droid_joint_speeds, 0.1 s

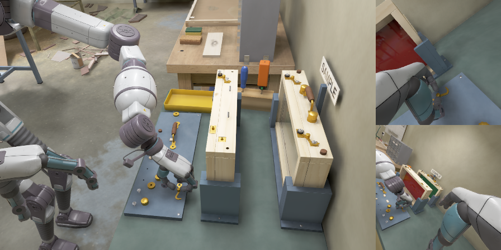R joints 74 99 -54 111 118 -34 -29, 620 -516 346, 25 15 -96, 84 46 29, 119, tips 21 -14 152, 30 130 154, 6 130 155. L joints 93 5 -96 75 33 -68 81, 777 -208 9, 0 0 -100, -100 7 0, 7, tips 24 -39 133, 27 -78 135, 9 -54 93. Torso joints 471. Base. Camera 952 -829 783, -16 77 -62, 99 15 -6

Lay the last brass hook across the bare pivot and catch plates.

[0.00, 0.00, -0.01, -0.01, 0.02, 0.00, -0.02, 0.00, 0.000, 0.000, 0.000, 0.000, 0.000, 0.000, 0.000, 0.000, 0.000, -0.02, -0.02, 0.00, -0.03, -0.02, 0.01, 0.00, 0.94, 0.000, 0.000, 0.000, 0.000, 0.000, 0.000, 0.000, 0.000, 0.000, 0.000, 0.000, 0.000, 0.00]
